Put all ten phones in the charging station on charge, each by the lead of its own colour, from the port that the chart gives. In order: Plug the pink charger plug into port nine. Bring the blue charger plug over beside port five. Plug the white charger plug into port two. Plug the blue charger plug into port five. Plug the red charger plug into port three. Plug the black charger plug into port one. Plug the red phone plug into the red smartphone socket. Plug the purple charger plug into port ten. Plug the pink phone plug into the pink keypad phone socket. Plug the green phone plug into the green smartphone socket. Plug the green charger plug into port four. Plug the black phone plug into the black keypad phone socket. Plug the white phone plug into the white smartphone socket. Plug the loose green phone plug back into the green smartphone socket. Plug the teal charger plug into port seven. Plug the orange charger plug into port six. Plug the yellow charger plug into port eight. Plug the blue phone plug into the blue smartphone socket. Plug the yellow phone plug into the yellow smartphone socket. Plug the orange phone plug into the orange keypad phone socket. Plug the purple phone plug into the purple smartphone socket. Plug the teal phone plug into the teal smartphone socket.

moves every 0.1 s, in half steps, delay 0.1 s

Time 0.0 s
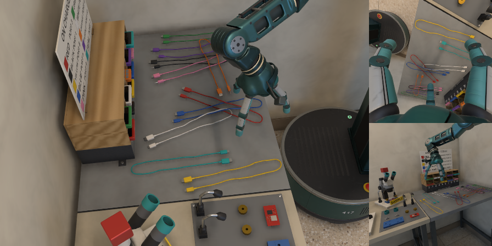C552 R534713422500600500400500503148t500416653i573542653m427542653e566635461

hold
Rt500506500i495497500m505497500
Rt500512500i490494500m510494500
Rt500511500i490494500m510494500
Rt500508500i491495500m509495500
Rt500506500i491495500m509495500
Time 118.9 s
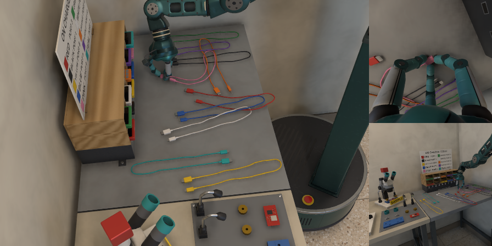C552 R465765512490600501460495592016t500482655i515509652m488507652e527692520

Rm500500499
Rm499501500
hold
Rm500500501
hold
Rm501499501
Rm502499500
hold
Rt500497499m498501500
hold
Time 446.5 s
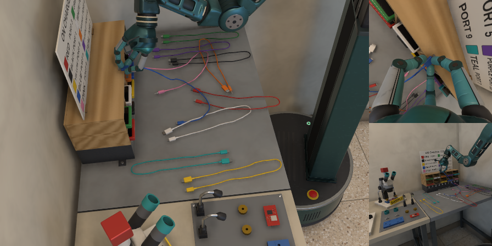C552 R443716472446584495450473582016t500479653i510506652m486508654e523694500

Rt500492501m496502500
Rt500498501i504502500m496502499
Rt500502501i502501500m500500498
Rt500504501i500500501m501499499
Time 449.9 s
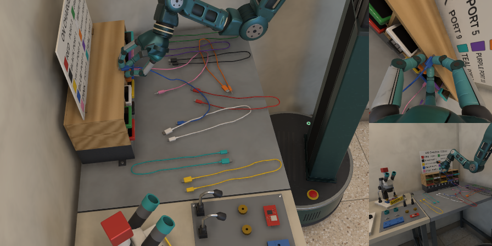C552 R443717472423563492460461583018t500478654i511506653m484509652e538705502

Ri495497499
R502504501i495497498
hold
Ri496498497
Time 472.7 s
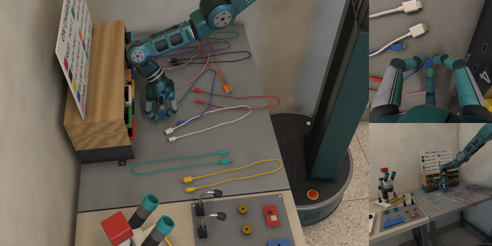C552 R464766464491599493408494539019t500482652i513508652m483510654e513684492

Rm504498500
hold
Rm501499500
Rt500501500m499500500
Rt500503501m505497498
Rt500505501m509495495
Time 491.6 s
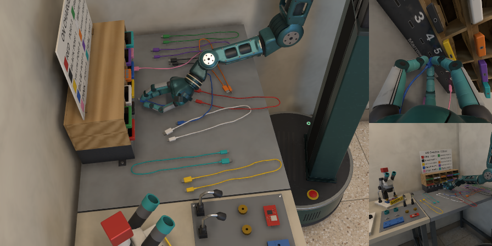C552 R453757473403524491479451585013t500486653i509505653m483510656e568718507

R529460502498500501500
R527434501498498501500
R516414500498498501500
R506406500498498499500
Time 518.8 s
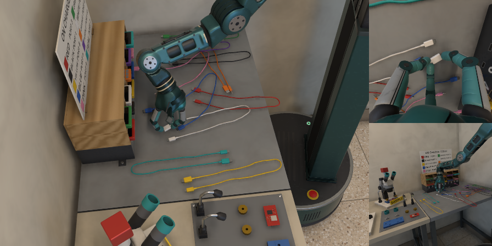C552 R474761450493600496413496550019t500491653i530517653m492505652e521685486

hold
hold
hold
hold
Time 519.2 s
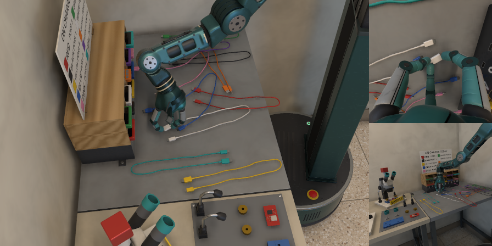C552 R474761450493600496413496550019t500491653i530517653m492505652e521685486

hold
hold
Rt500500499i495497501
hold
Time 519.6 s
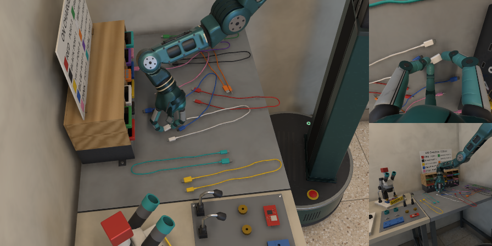C552 R474761450493600496413496550018t500491653i529517653m492505652e521685486

Rt500501498
Rt500503498i495497501m504498497
Rt500505498i495497500
Rt500506499i494496500m504498497
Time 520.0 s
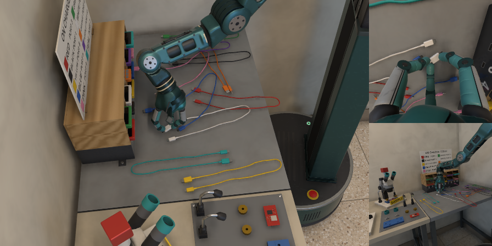C552 R474761450493600496413496550013t500491652i523513654m492504651e521685486

Rt500507499i493496499
hold
Rt500498500i491495498
Rt500496499i491495497
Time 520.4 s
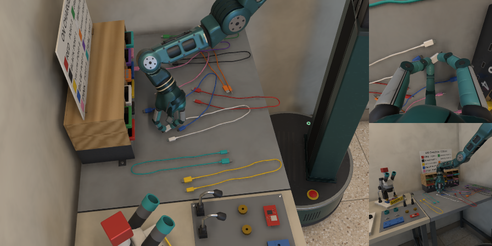C552 R474761450493600496413496550011t500493653i522513655m493504650e521685486

Rt500495499m504498497
hold
Rt500501501
hold
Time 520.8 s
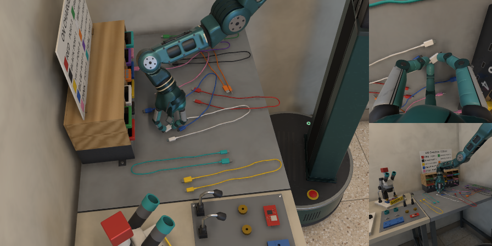C552 R474761450493600496413496550013t500489652i522512655m493504649e521685486

hold
hold
hold
R493506494
R488512490501500498500e462446481
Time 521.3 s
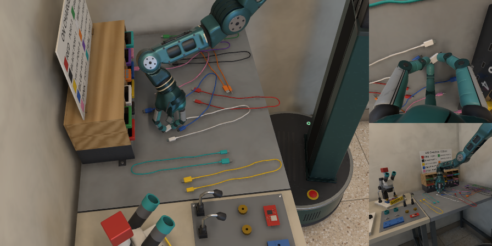C552 R473761450493600496413496550012t500490653i522512655m493504650e520684485

R486512490503500497500e445414474
Re454428479
hold
R502500501
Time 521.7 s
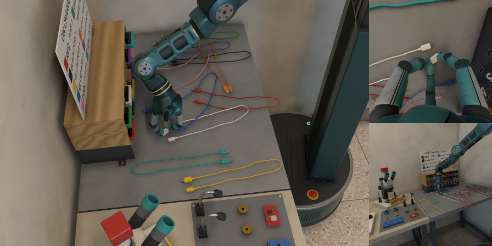C552 R472763448494600497413496549012t500490653i522512655m493504649e512671481

hold
hold
hold
Rt500494499i507504500m495503500
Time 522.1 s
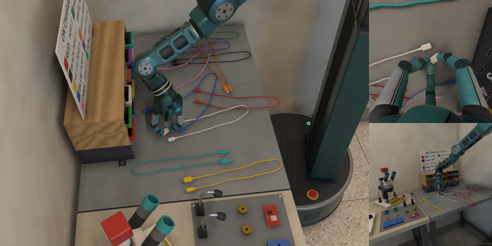C552 R472763448494600497413496549012t500490653i522512655m493504649e512671481

Ri506503500
Rt500494499m495503500
Rt500496501i505503499m495503502
Rt500499501i505503499m497502503
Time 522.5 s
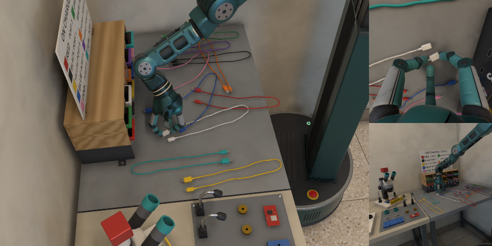C552 R472763448494600497413496549027t500483653i528516655m486508650e512671481

Ri505503498m499501502
Ri505503499
Ri505503499m501500501
Ri506504499
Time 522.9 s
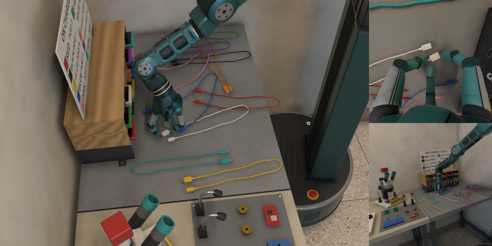C552 R472763448494600497413496549031t500483653i534519653m486508652e512671481

hold
hold
hold
R498496499
R498490499498500499500e510518507
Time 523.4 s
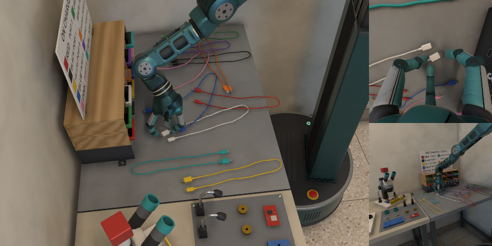C552 R472763448494600497413496549034t500483653i538522653m486508653e512671481

R497478503e531550517
R501468513e537560523
R502460515
R501470511
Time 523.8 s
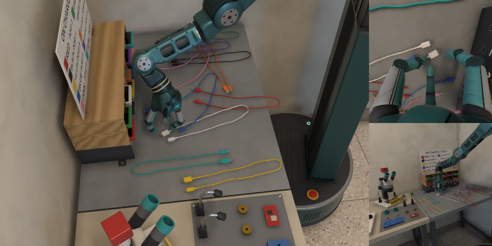C552 R471758450494600496413497549034t500483653i538522653m486508653e518681485

R500488506
R499498502
hold
hold
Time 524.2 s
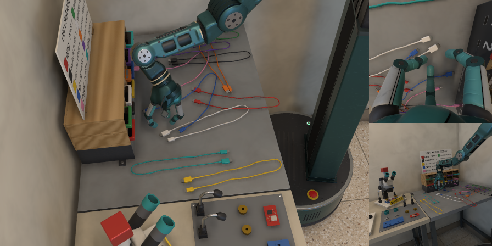C552 R471755451494600496413497550034t500483653i538522653m486508653e519682486

hold
hold
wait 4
Rt500503500i505503500m502499500
hold
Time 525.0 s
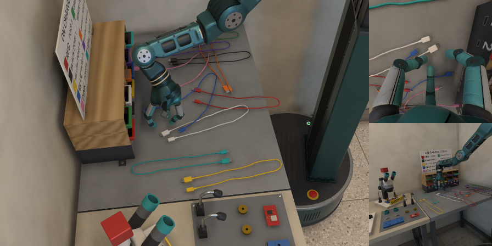C552 R471755451494600496413497550034t500484653i539523653m486508653e519682486

hold
hold
hold
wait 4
R503516497496500505500
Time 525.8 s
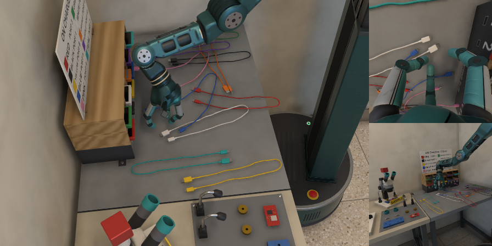C552 R471755451494600496413497550035t500486653i543525653m488507653e519682486

R506530493491502510500
R506536493488502511500
R504534495488502511500
R503532497
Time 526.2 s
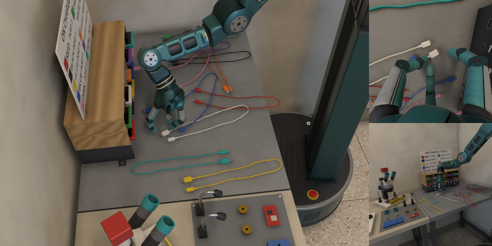C552 R472763449486598489414494551035t500486653i543525653m488507653e524687488

R502528499
R504516501
R507508504
R512502508
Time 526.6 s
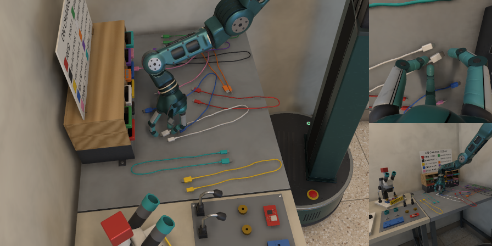C552 R473766449486598489414494551035t500486653i543525653m488507653e525688488

R514498508
R514500508
R511500505
R505502504505500489500
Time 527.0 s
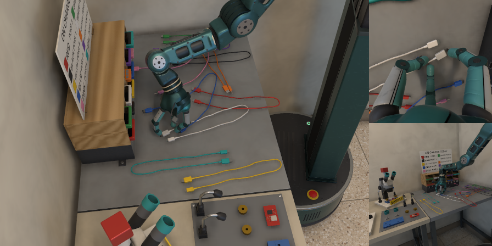C552 R476766451486598489414494551035t500486653i543525653m488507653e528692490

R498502499510500480500
R497502497509500484500t500499500
R498502499504500493500
R502502501
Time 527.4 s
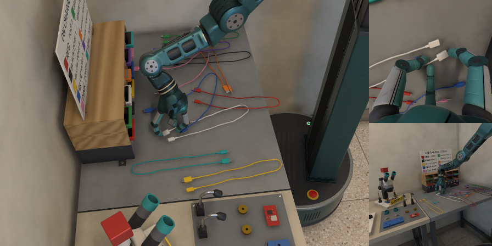C552 R476766451496600494414500551035t500486653i543525653m489507652e519682486

Ri501500500
R502502501m498501501
hold
Rm497502501
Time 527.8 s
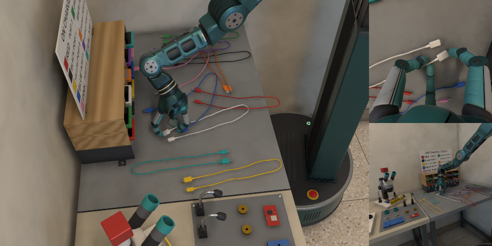C552 R476766451496600494414500551035t500486653i544525652m488507652e519682486

Rt500500499
Rm496502501
Ri499500500m496502502
hold
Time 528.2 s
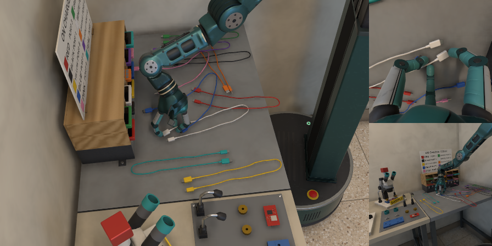C552 R476766451496600494414500551036t500486652i544525652m488507652e519682486

Rt500500501
Rm496502503
hold
R498504501501500496500
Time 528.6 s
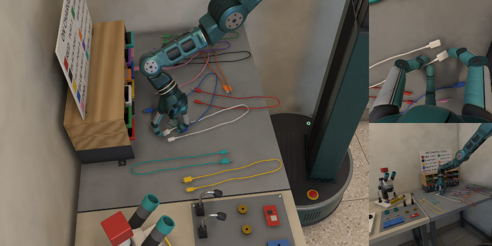C552 R476766451496600494414500551035t500486653i543525652m488507653e519682486

R498504501504500495500
R499502502504500495500m496502502e461444483
Rm496502501e478464490
hold
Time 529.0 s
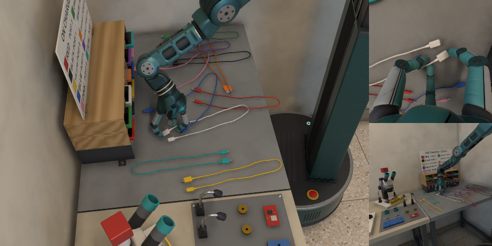C552 R476766451499600495414502551036t500486653i543525652m488507653e512673483

hold
Rm497502501
R502502501m498501500
Rm499500500
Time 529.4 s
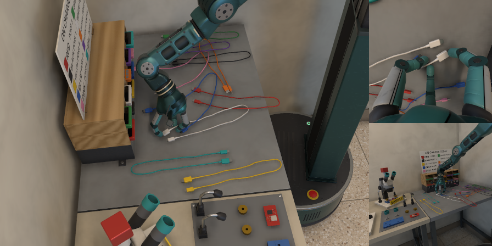C552 R476766451499600495414502551037t500486653i543525652m486508652e512673483

Rm501500500
Rm502499500
Rm503498500
R500496500m504498500e512518503
R500488500e528544510
R498476501502500501500m501500500e535550514
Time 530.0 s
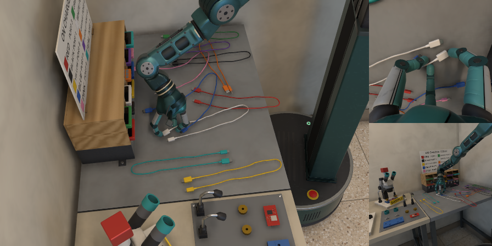C552 R476765451500600496414502551033t500486653i543525652m490506653e515677484

R489468501503500505500m498501500e526534510
R483464501502500507500
R481464501502500507500
R487474503
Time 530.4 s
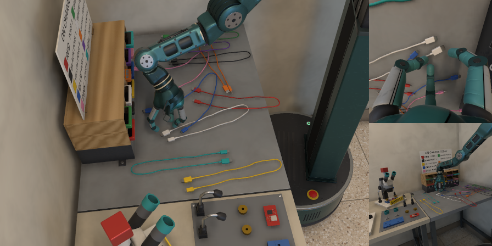C552 R473758451495600497414497551035t500486653i543525652m488507653e519682486

R494488500
hold
hold
Rt500498500i499499500m498501500
Ri492495500
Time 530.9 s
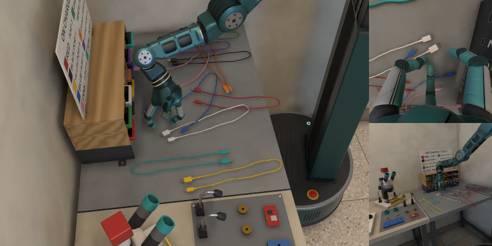C552 R472756451495600498414497551036t500485653i542524652m487507653e519682486

hold
Ri492495500
Ri493496500
Ri493496500
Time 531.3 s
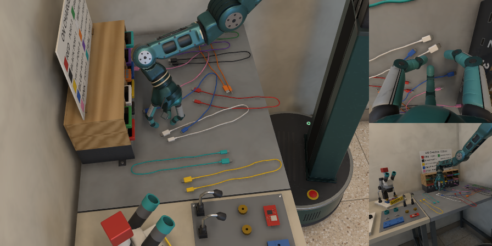C552 R472756451495600497414497551030t500484653i534519653m486508653e519682486

hold
hold
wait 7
Ri497498500
hold
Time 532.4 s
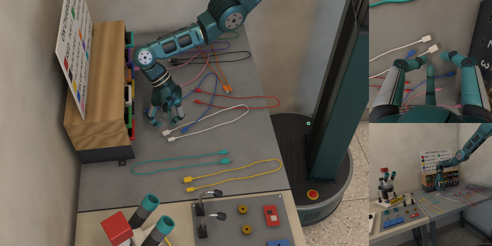C552 R472756451495600497414497551026t500484653i527516653m486508653e519682486

hold
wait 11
R500498500
Re504514501
Re507528504
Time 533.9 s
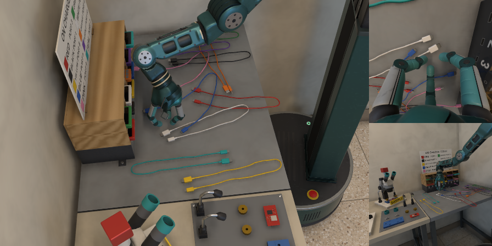C552 R472756451495600497414497551024t500484653i526515652m486508653e519683486

Re507536504
Re505530504
R500502500
Re502510501
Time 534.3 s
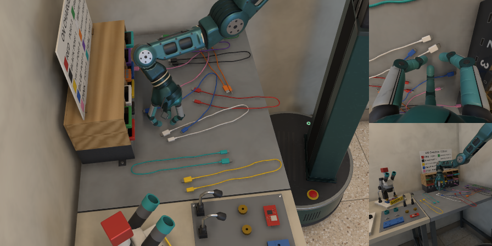C552 R472756451495600497414497551024t500484653i526515652m486508653e520689486

hold
hold
hold
hold
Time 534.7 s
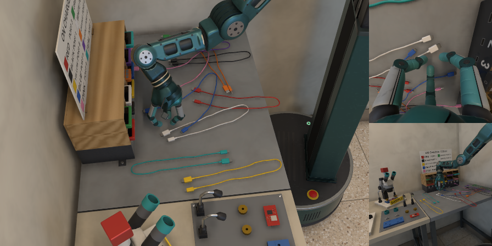C552 R472757451495600497414497551024t500484653i526515652m486508653e520690486

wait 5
R500524492498504501500
R500546484497506503500
R502546486
R500530494
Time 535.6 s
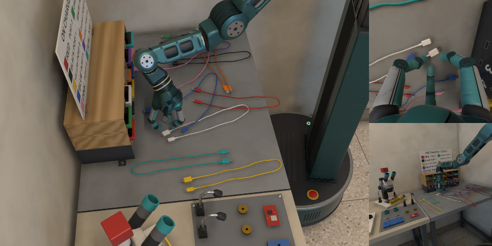C552 R472763449494600496416497553024t500484653i526515652m486508653e520688485

R501518498
R502510501
hold
R501506502i499499500
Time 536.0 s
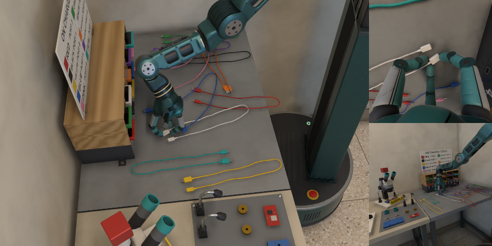C552 R472766449493600496415496553025t500484653i526515652m486508653e519688485

hold
Ri498499501
Ri498499501
hold
hold
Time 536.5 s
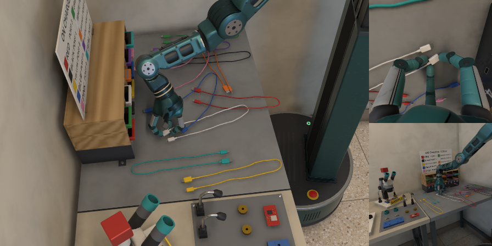C552 R472766449492600496415496553024t500484653i525514653m486508653e519687485

Ri500500501
hold
Ri501501501
Ri502501501
Rt500508499m505497500
Ri503502500
R504506501t500506500m506496499
Rt500507499m507496497
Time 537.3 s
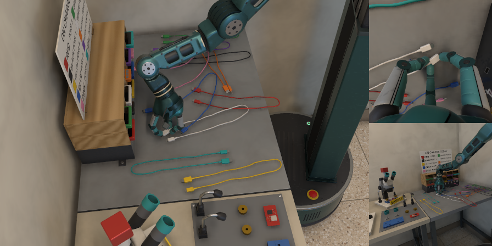C552 R472766449493600496415496553019t500489653i527516652m490506653e519688485

Rt500509498i499500500m508495496
Rt500510497i497498500m509495495
Rt500511496i495497500m509495495
Rt500511494i494496500m510494494
Rt500509493
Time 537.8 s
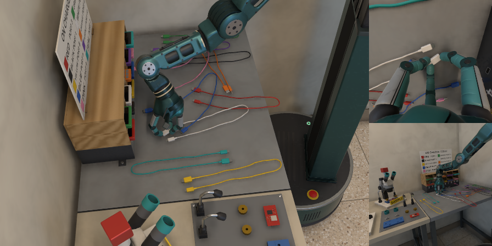C552 R472766449493600496415496553017t500491654i527516653m491505653e519687485

hold
hold
hold
hold
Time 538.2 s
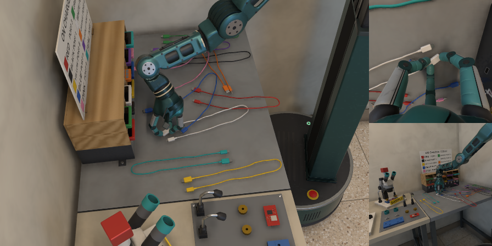C552 R472766448493600496415496553016t500491652i526515653m491505652e519688485

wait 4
R501500502
R501492502
R501480502t500501501i500500499m504498499
R501470502i502501499m507496498
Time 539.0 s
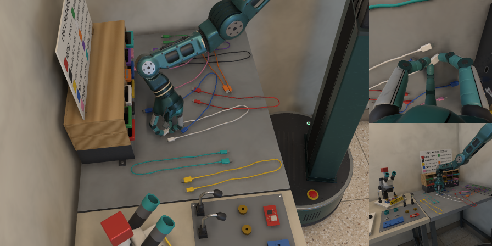C552 R472764449493600496415496553014t500491653i523513653m491505653e520689485

R502478501i504502499m508496497
R502492501t500504499i502501500m510494495
Rt500506497m510494494
R498500499t500508495i499500500
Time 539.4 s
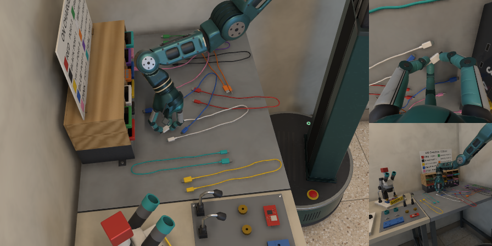C552 R472761449493600496416496553017t500490654i526515652m492505653e521690486

hold
hold
hold
hold
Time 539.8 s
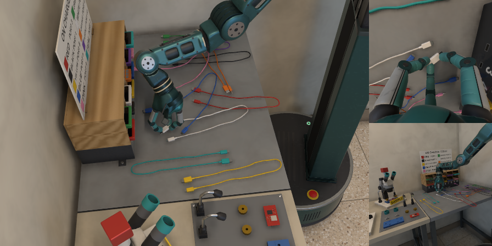C552 R472761449493600496416496553016t500490653i526515652m493504653e521690486

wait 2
Rt500503499i495497501m503498497
Rt500505498m504498497
Rt500507497m505497496
Rt500508497i495497501m508495495
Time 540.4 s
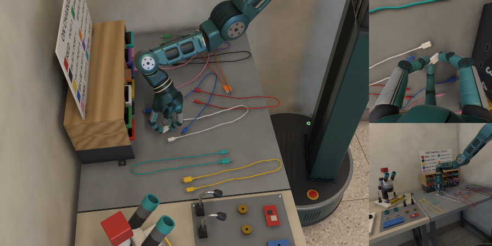C552 R472761449493600496416496553014t500490653i523513653m492505652e521690486

Rt500510496m510494494
Rt500510495i495497501
hold
hold
